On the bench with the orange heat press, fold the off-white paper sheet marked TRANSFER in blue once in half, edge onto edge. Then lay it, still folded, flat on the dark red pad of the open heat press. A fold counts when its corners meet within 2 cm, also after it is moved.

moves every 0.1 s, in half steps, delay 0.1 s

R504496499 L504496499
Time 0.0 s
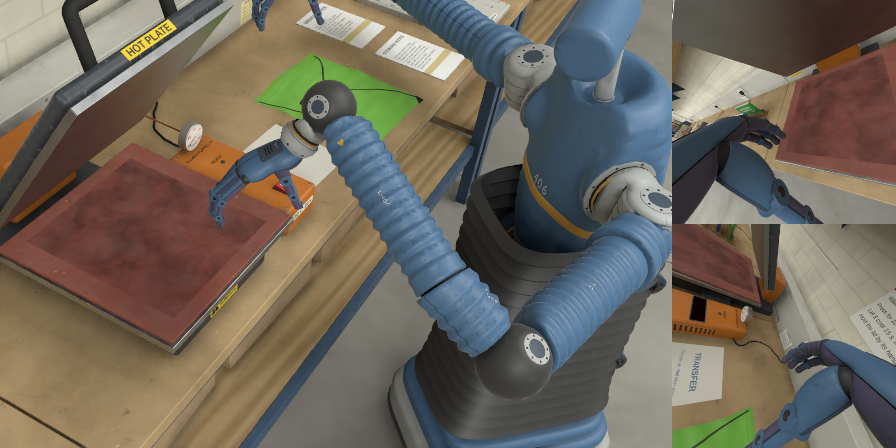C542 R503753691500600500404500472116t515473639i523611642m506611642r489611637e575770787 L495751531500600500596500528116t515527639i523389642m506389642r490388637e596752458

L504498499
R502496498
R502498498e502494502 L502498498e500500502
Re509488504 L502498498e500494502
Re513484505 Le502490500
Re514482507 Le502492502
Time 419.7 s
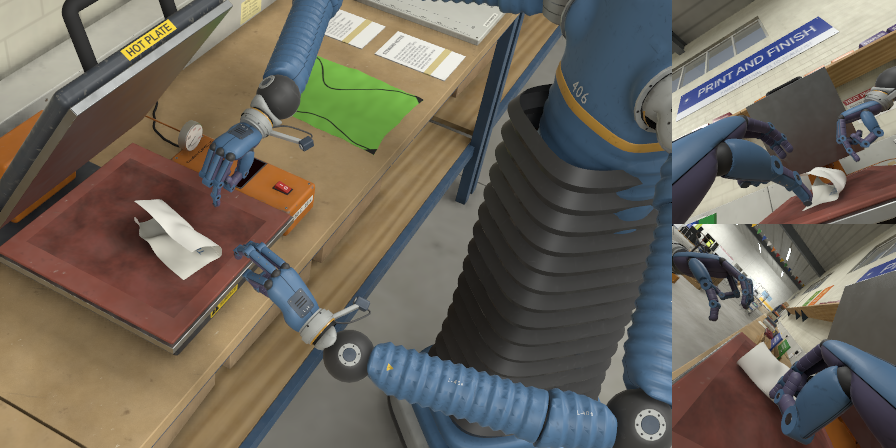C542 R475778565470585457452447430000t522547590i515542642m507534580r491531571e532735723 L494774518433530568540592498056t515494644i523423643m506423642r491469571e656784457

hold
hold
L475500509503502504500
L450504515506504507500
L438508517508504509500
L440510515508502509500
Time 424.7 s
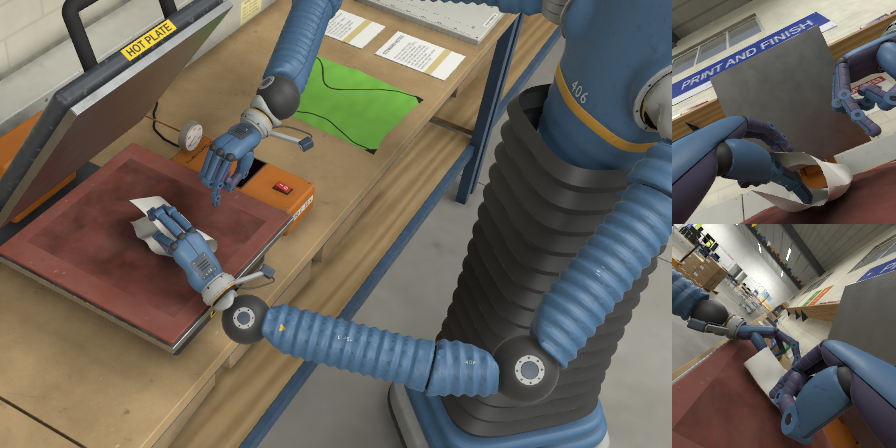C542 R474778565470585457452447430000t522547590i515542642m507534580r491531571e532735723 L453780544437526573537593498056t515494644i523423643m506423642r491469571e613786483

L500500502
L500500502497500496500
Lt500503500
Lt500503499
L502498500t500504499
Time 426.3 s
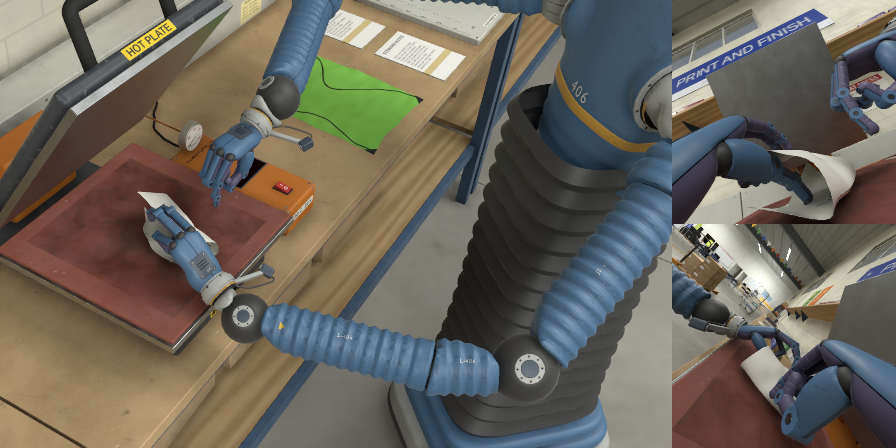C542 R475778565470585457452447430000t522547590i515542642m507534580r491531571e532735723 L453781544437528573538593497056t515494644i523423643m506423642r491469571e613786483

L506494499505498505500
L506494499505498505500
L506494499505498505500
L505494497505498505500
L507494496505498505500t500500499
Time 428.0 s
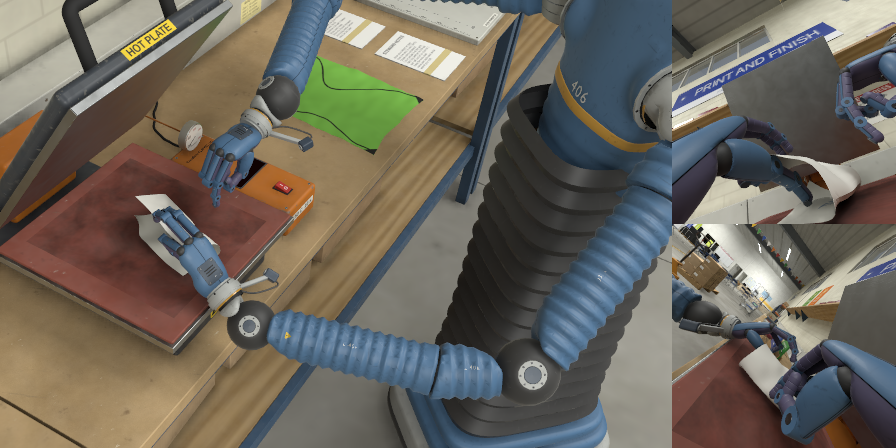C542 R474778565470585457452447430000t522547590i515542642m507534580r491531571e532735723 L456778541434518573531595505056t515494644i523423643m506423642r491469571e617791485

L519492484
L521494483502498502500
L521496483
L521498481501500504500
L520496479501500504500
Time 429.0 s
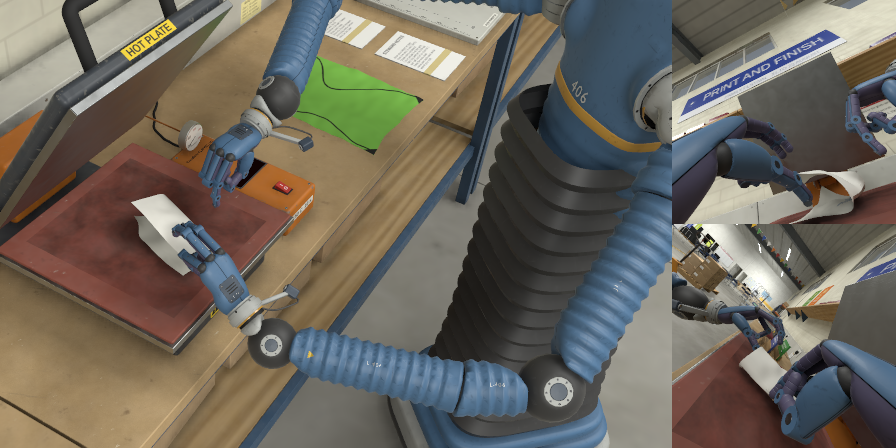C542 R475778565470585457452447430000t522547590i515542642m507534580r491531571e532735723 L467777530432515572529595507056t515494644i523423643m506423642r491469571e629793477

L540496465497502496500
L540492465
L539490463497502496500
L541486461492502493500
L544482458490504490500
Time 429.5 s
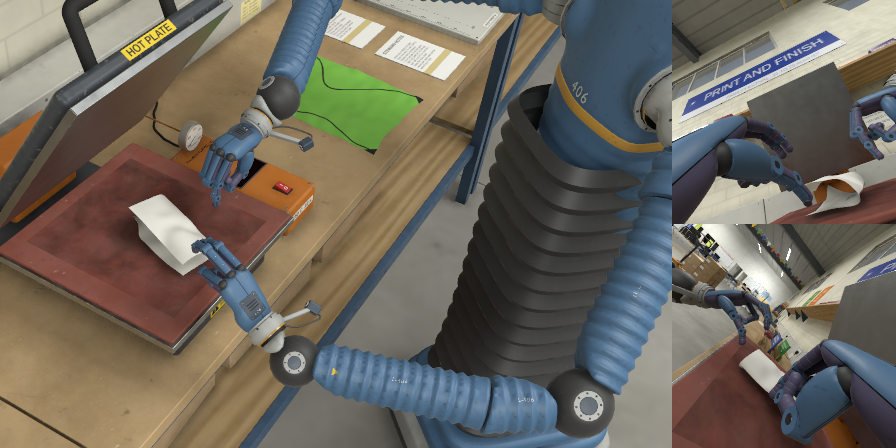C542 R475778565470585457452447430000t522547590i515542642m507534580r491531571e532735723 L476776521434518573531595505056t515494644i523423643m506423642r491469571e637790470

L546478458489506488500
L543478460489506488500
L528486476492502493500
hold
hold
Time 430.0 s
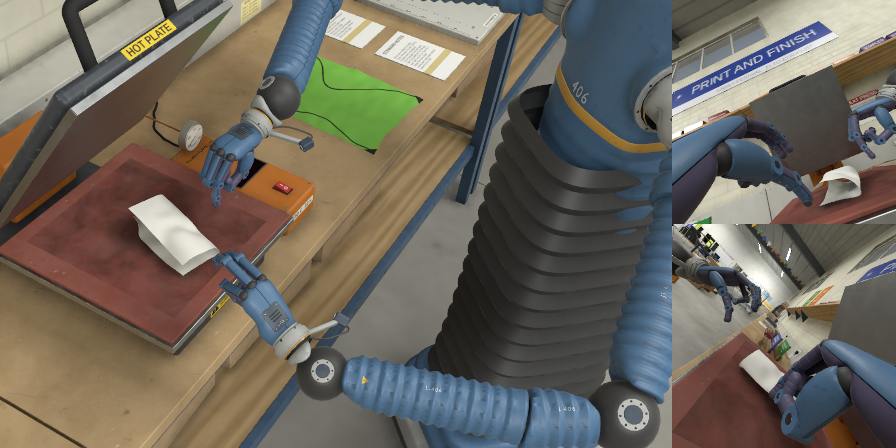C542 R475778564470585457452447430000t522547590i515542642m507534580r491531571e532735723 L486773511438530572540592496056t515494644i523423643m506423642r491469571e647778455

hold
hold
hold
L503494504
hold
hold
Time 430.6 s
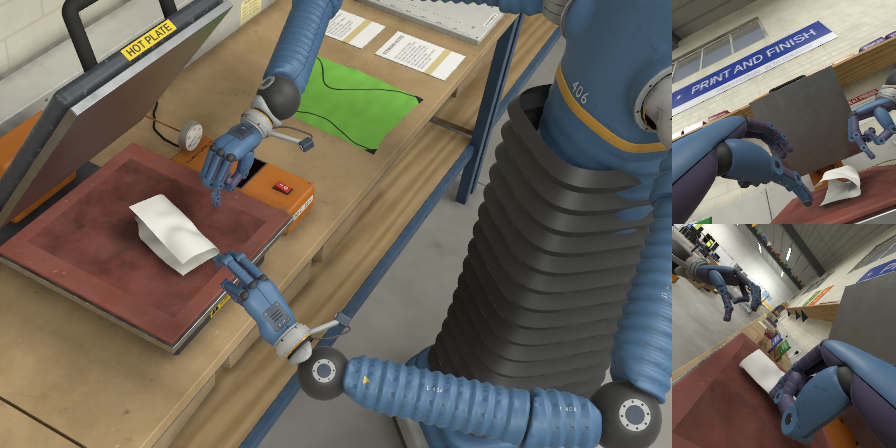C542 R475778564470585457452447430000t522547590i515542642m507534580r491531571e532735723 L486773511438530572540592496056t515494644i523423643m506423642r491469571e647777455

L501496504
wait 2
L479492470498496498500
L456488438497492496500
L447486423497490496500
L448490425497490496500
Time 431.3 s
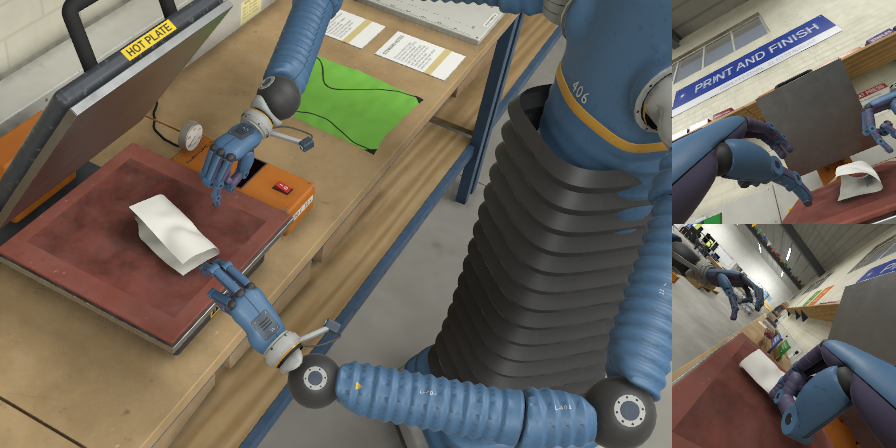C542 R475778564470585457452447430000t522547590i515542642m507534580r491531571e532735723 L478772500435532569541591496056t515494644i523423643m506423642r491469571e641774455

L448488425498490498500
L448488427498488498500
L450488427495488497500
L450488425495488497500
L448486425497488496500
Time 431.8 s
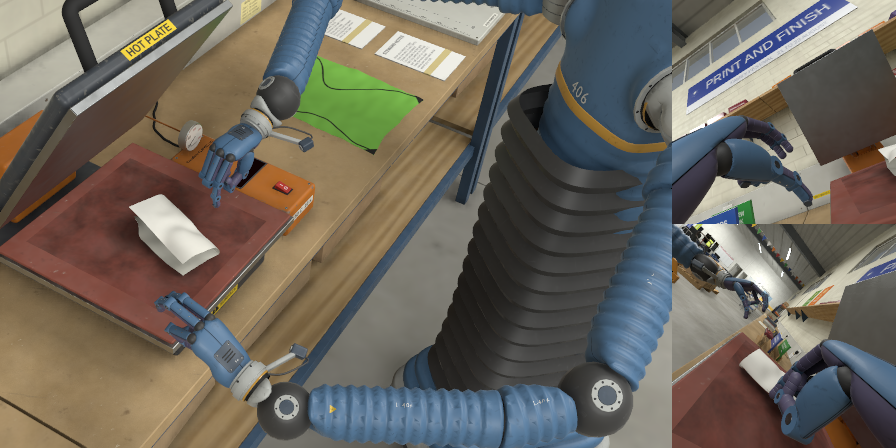C542 R475778564470585457452447430000t522547590i515542642m507534580r491531571e532735723 L463770479430535562544590498056t515494644i523423643m506423642r491469571e629767457

L451488433497490496500
L471490457
hold
hold
L504494501
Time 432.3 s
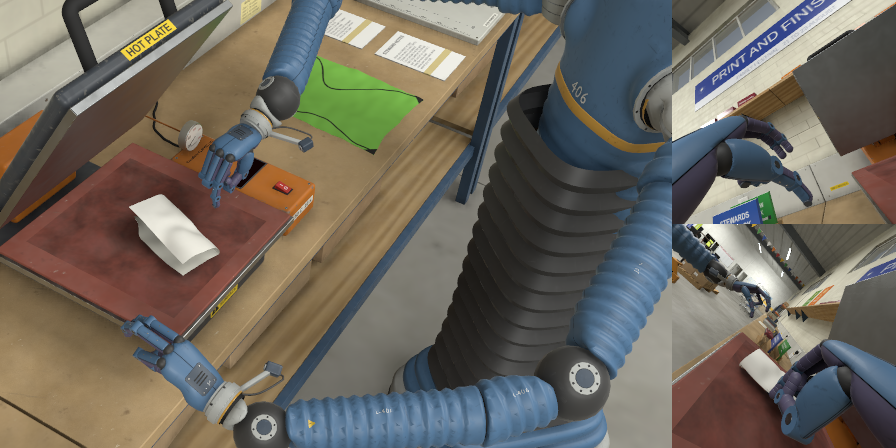C542 R475778564470585457452447430000t522547590i515542642m507534580r491531571e532735723 L456769469428537559545589499056t515494644i523423643m506423642r491469571e622763459

L506496507
L521502534506500501500
L540508565513504503500
L549510580517506503500
L550508583517506503500
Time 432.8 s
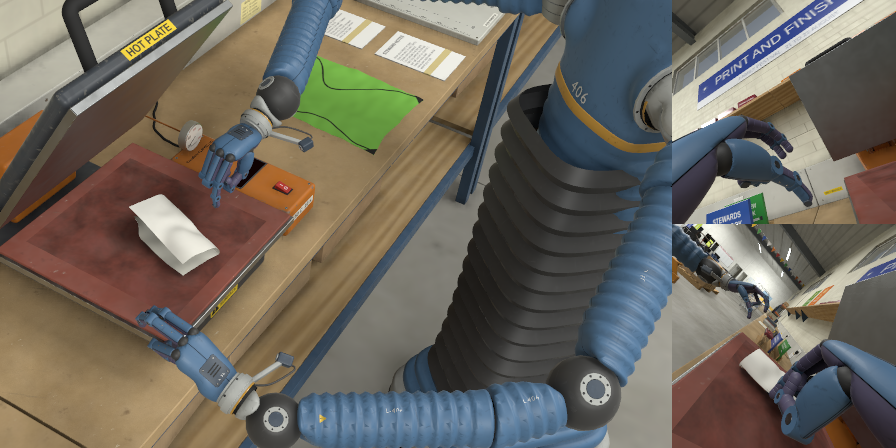C542 R475778564470585457452447430000t522547590i515542642m507534580r491531571e532735723 L463771480429532563544589505056t515494644i523423643m506423642r491469571e630770458

L552508583517506503500
L552510581517506505500e538562525
L549510580517506505500e535562530
L550510582517506503500e533558530
L548510582517506503500
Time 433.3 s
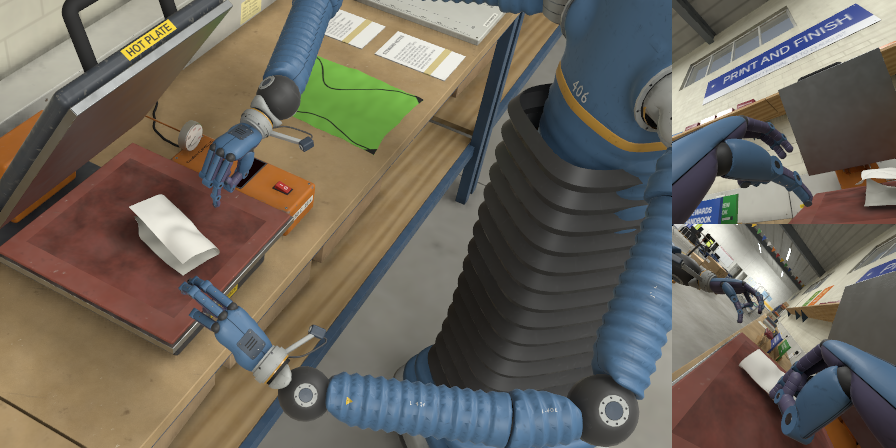C542 R475778564470585457452447430000t522547590i515542642m507534580r491531571e532735723 L476774501431520570543589517056t515494644i523423643m506423642r491469571e643785463

L543510581515506505500
L526512574513504503500
L505512564513502503500
L488508551509500502500
L480508543507498503500
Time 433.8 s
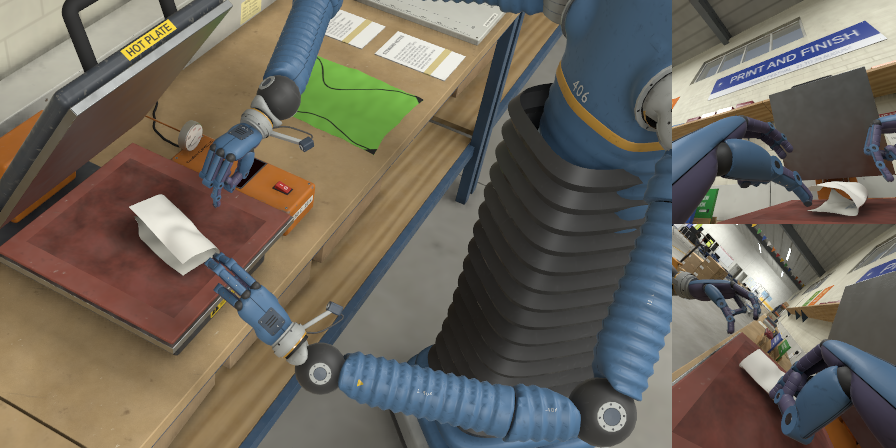C542 R475778564470585457452447430000t522547590i515542642m507534580r491531571e532735723 L481777519433510573541587526056t515494644i523423643m506423642r491469571e645797472

L475504536505498503500
L474506534504498501500
L476504530504498501500
L479502527504498501500
L483500524
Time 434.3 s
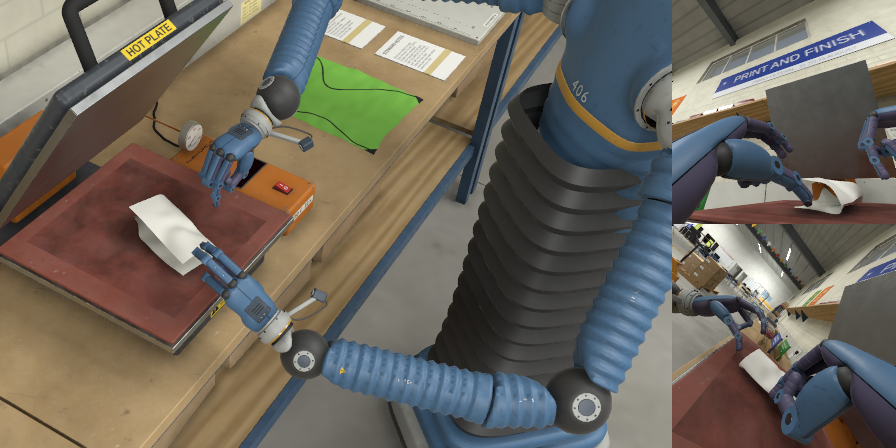C542 R475778565470585457452447430000t522547590i515542642m507534580r491531571e532735723 L474779527431506572540587531056t515494644i523423643m506423642r491469571e639803482

L484498522
L485498517
L487498515
L487498517
L487496517
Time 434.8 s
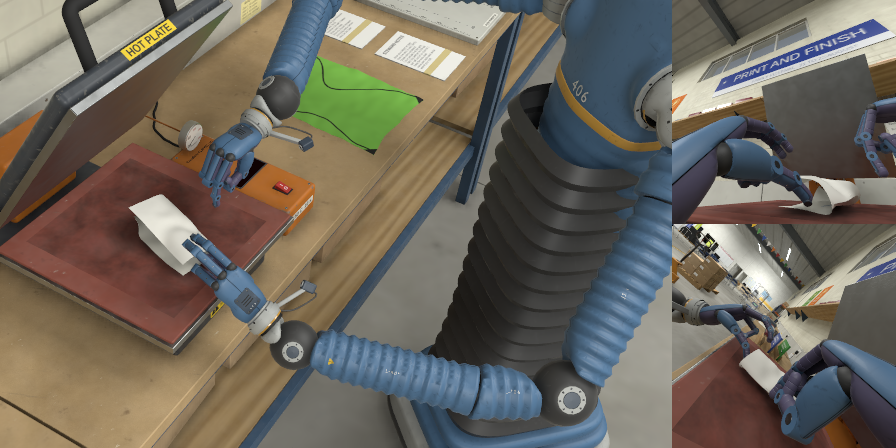C542 R475778565470585457452447430000t522547590i515542642m507534580r491531571e532735723 L470779532431505572539586531056t515494644i523423643m506423642r491469571e634803485

hold
hold
L502496500
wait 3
L502498500
hold
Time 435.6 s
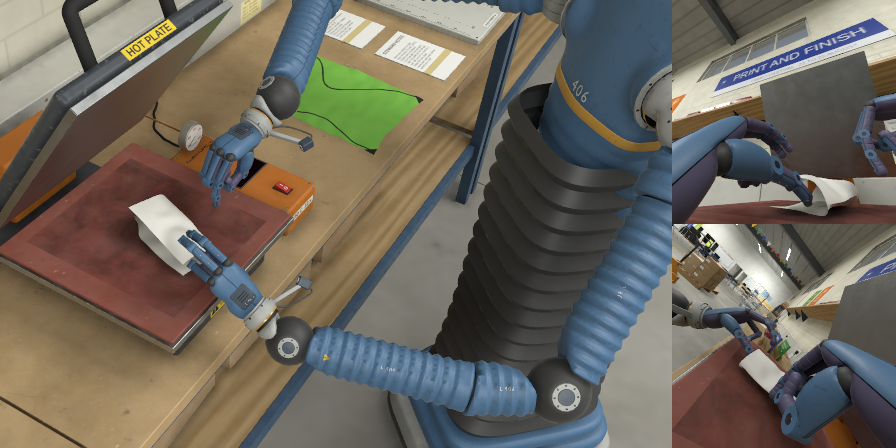C542 R475778565470585457452447430000t522547590i515542642m507534580r491531571e532735723 L469779533431506572539586531056t515494644i523423643m506423642r491469571e633803486

hold
hold
L504500501510492510500
L507502503518486519500
L502506510515488513500
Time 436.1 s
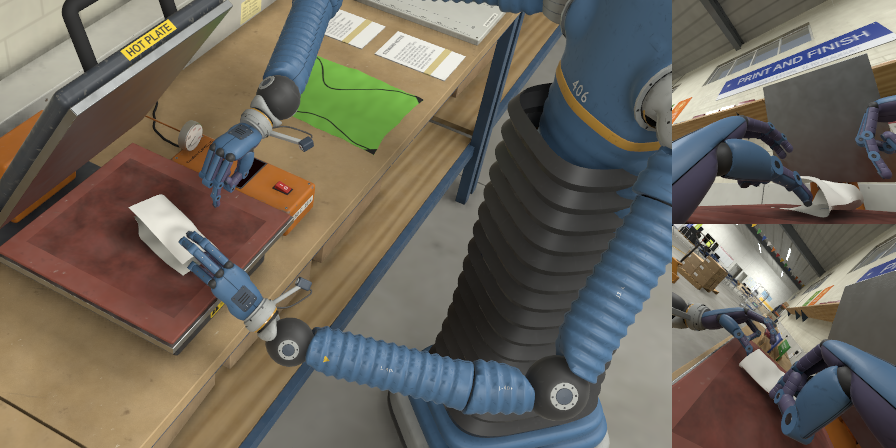C542 R475778565470585457452447430000t522547590i515542642m507534580r491531571e532735723 L469780533428497569532586538056t515494644i523423643m506423642r491469571e634810494

L496498511506494507500
L494498509
L494500509
L495500507498502498500
L499500504495504495500
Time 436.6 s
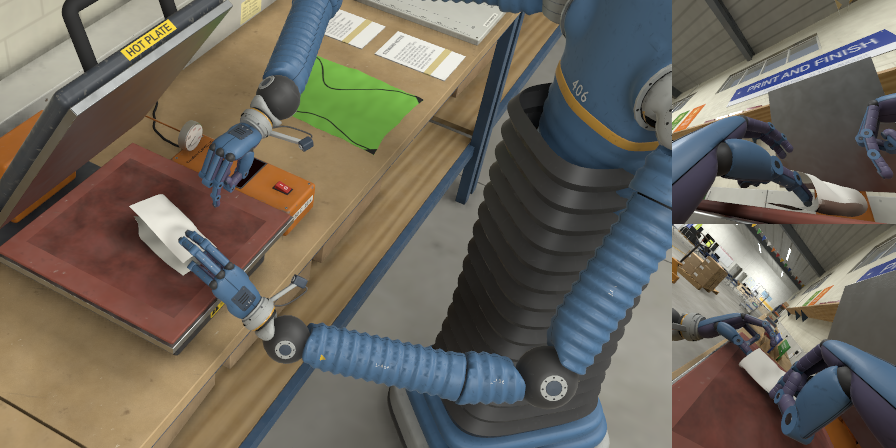C542 R474778565470585457452447430000t522547590i515542642m507534580r491531571e532735723 L467780535426493567529586541056t515494644i523423643m506423642r491469571e632812500

L500498500494504493500
L498498502494504493500
L498500502494506493500
L500498500494506493500
L500498502493506495500
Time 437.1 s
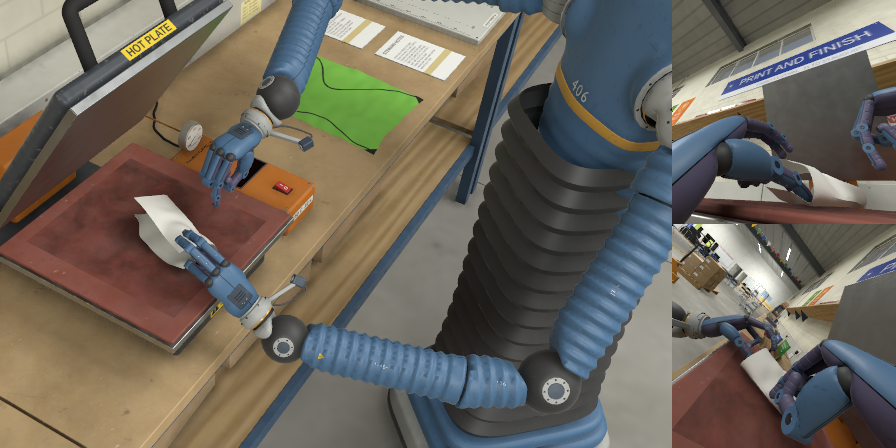C542 R474778565470585457452447430000t522547590i515542642m507534580r491531571e532735723 L466782536429502571537586535056t515494644i523423643m506423642r491469571e631807493

L500498500493504495500
Lt500501500
hold
L502498502
Lt499503500
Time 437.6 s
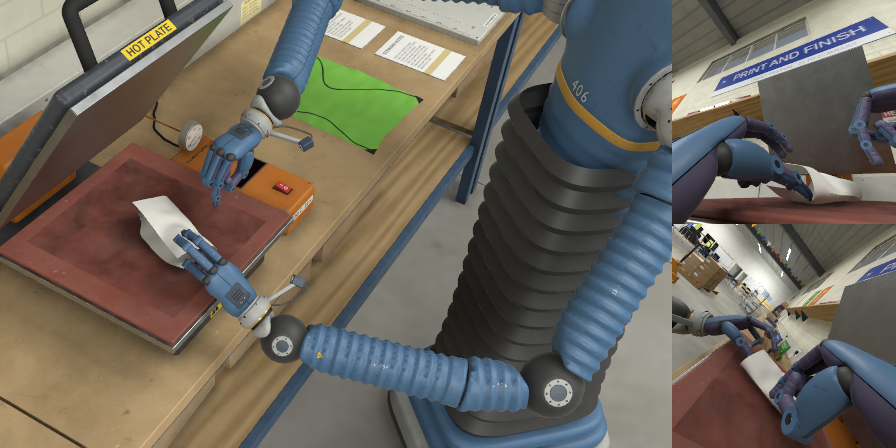C542 R475778565470585457452447430000t522547590i515542642m507534580r491531571e532735723 L466782536431505572539587531055t516492644i523423643m506423642r491469571e631804490

Lt499503499
Lt499504499
hold
L502496500t499505499
L502494500t498505499
L504494499
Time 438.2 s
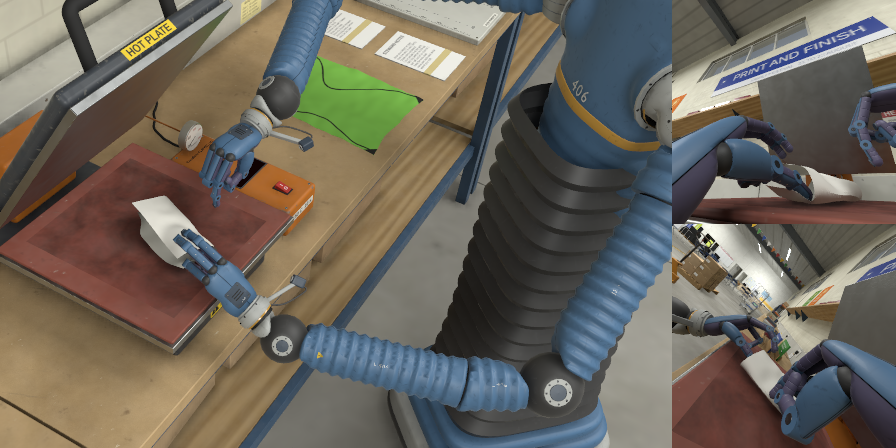C542 R475778565470585457452447430000t522547590i515542642m507534580r491531571e532735723 L466782536431505572539587531055t516493644i523423643m506423642r491469571e631804490

L504494499502500502500
L504494499502498502500t499504499
L504494499502498502500
L504492497t499503499
L505492497503498504500
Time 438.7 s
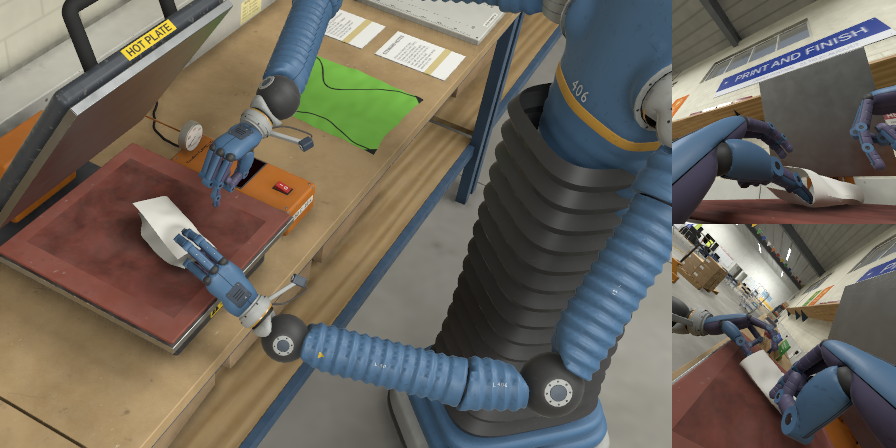C542 R475778565470585457452447430000t522547590i515542642m507534580r491531571e532735723 L466781535430503571538586533058t514496643i523423643m506423642r491469571e631805491

Lt500501499
L506494501t501498500
L504494499500498502500
L504496499
hold
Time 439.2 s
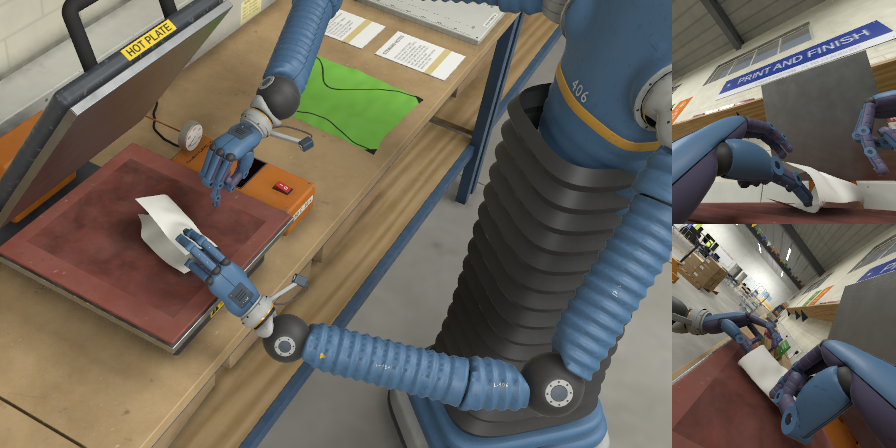C542 R475778565470585457452447430000t522547590i515542642m507534580r491531571e532735723 L467780535429501570536587535056t515494644i523423643m506423642r491469571e632807492

hold
hold
hold
hold
hold
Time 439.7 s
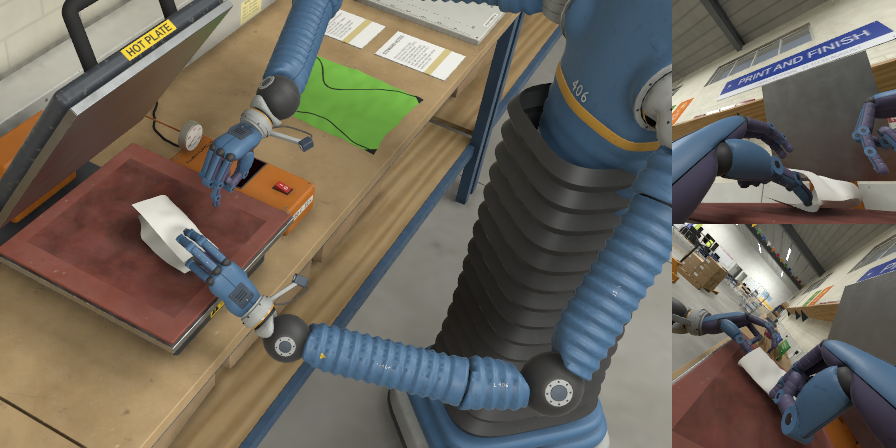C542 R475778565470585457452447430000t522547590i515542642m507534580r491531571e532735723 L467780535429501570536587535056t515494644i523423643m506423642r491469571e632807492

hold
hold
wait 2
L504496499505498503500
L505496497508496507500
L508498498508494509500
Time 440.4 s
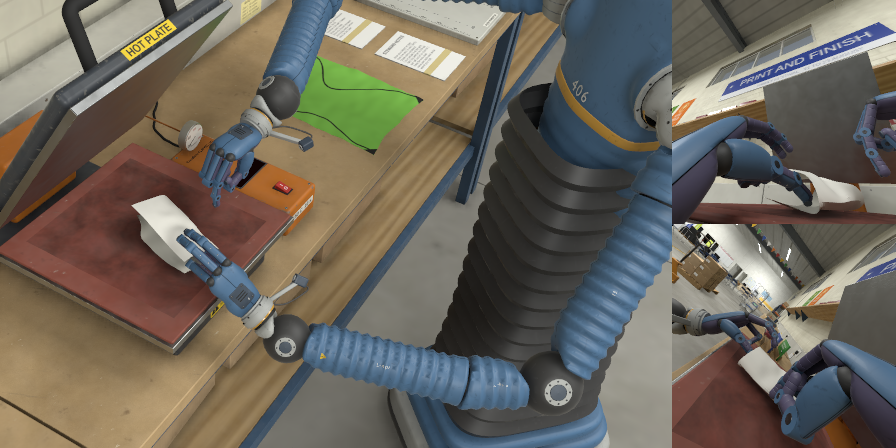C542 R475778565470585457452447430000t522547590i515542642m507534580r491531571e532735723 L467780534428498569533586538056t515494644i523423643m506423642r491469571e632809495

L507496496506494507500
L509498496505496505500
L509494492
L509496492
L511496492498500500500
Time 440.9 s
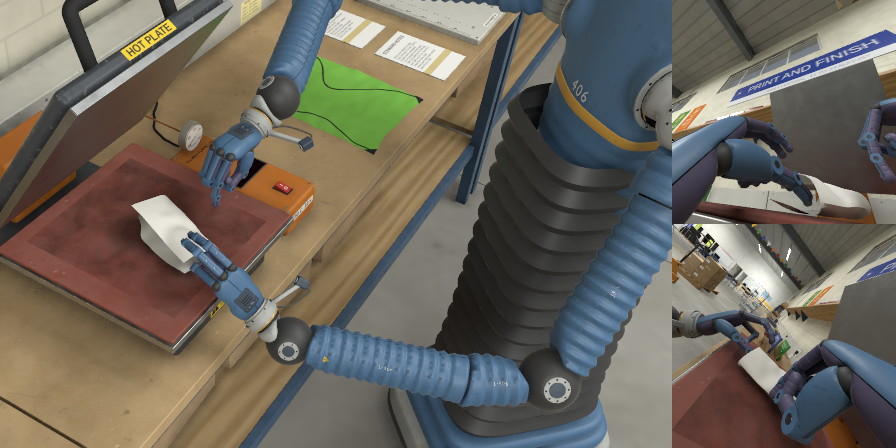C542 R475778565470585457452447430000t522547590i515542642m507534580r491531571e532735723 L469779533426493567529586542056t515494644i523423643m506423642r491469571e634812498

L512496489498502498500
L514494487497504496500
L515492485495504495500
L517492482492504493500
L517490472491506494500
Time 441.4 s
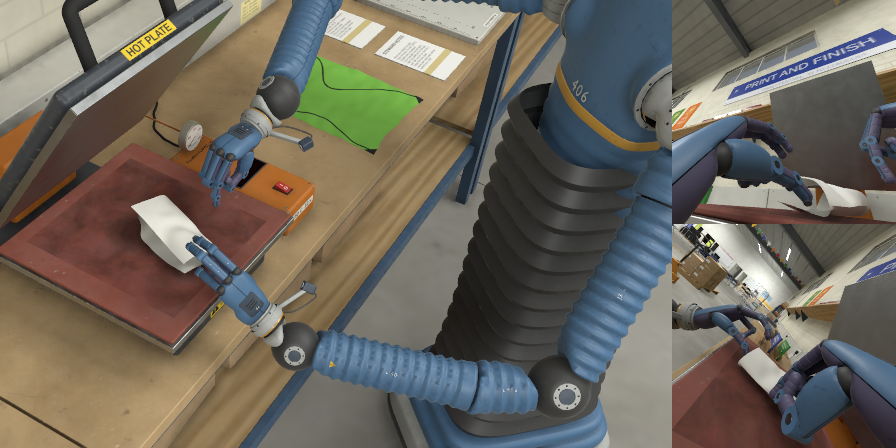C542 R475778565470585457452447430000t522547590i515542642m507534580r491531571e532735723 L472779529428498569533587537056t515494644i523423643m506423642r491469571e637809491

L516488460489508494500
L515486444487508495500
L514486432485508495500
L513482428485508495500
L511482426485508495500
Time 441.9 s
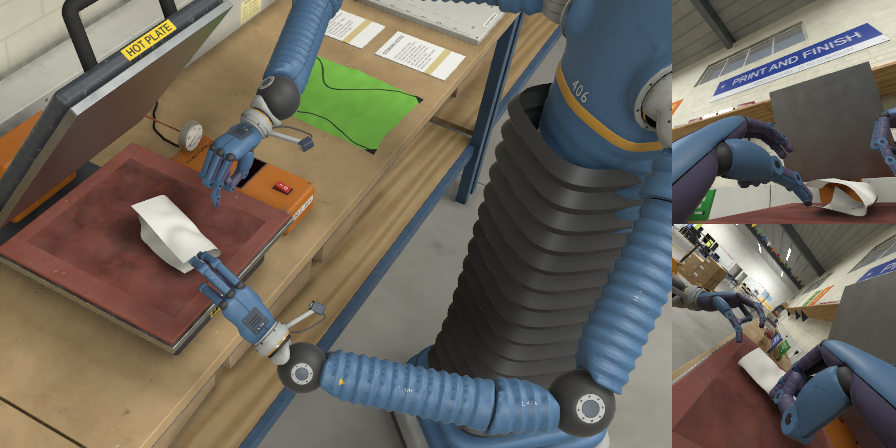C542 R475778565470585457452447430000t522547590i515542642m507534580r491531571e532735723 L475778516432509573539589526056t515494644i523423643m506423642r491469571e640798476

L512484428483508495500
L511484434485506495500
L507488458491504496500
hold
hold
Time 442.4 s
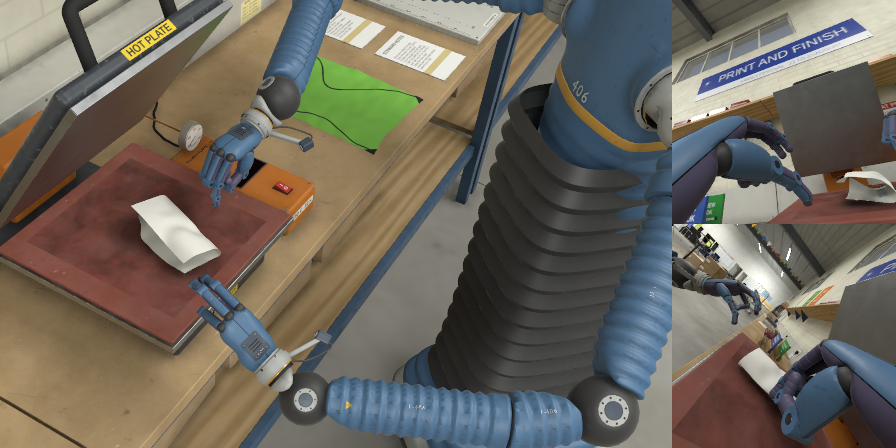C542 R475778564470585457452447430000t522547590i515542642m507534580r491531571e532735723 L478775500437519575543589513056t515494644i523423643m506423642r491469571e641782462

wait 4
L501496506
hold
hold
hold
L498500529503498504500
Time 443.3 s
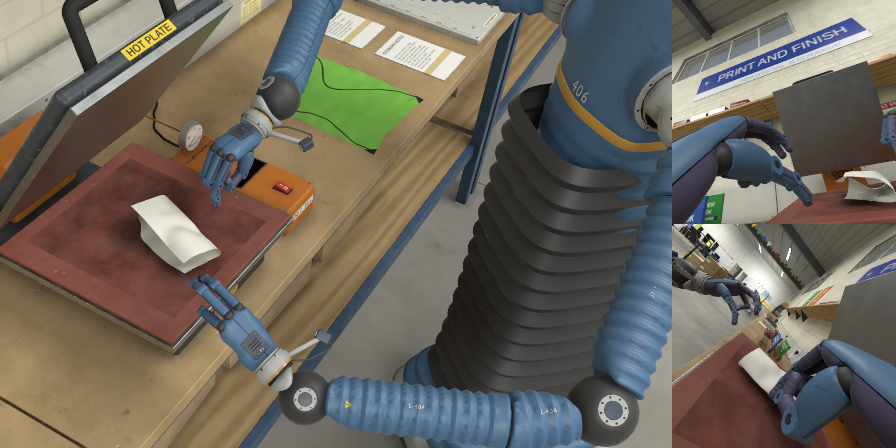C542 R475778564470585457452447430000t522547590i515542642m507534580r491531571e532735723 L477775501437520575543589513056t515494644i523423643m506423642r491469571e641782461

L493506557509494506500
L490510570512492508500
L490508568512494508500
L490506561512494508500
L489506555510494508500
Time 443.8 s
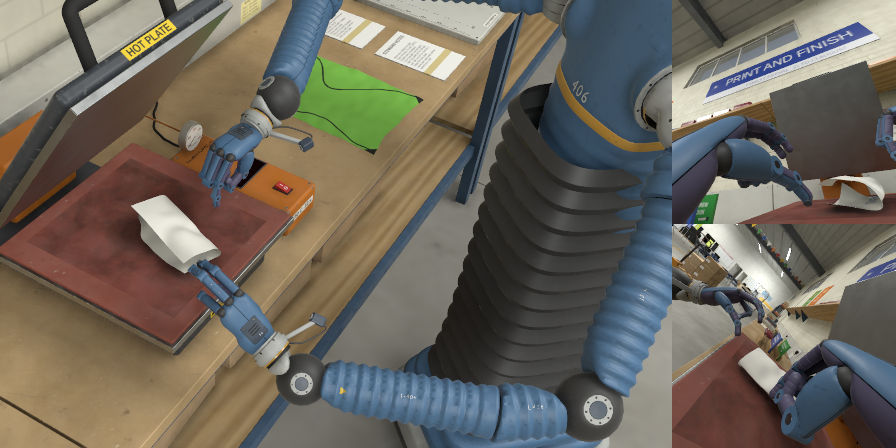C542 R475778564470585457452447430000t522547590i515542642m507534580r491531571e532735723 L475777515432510573538590523056t515494644i523423643m506423642r491469571e639796474

L485502544508496507500
L483502534505498503500
L483498526503498504500
L483498524503498504500
L484498522
